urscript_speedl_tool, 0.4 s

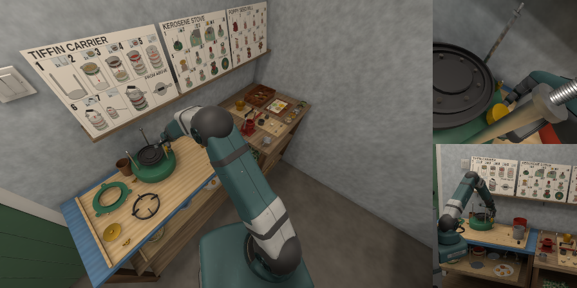R -274 669 564, -8 100 -4, -53 -1 85, 17, tips 14 23 124, 15 67 125, 6 43 65. Base. Camera 773, 0 75 66, 100 0 0

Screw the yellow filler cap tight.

speedl(in_tool([-0.004, -0.002, 0.001, -0.29, 0.79, 0.91]), a=5)
rq_move(250)
set_thumb([0.000, 0.000, 0.000])
set_index([0.000, 0.000, 0.000])
set_middle([0.000, 0.003, -0.005])
set_base([0.000, 0.000, 0.000])
